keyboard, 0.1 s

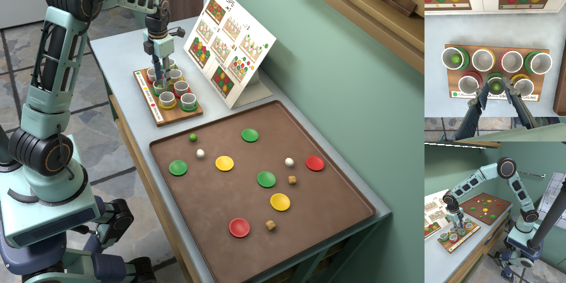R -150 835 1008, 1 100 0, 66 0 -75, 37. Base. Camera 918, 3 76 65, 100 -4 0

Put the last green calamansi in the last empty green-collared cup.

> x1
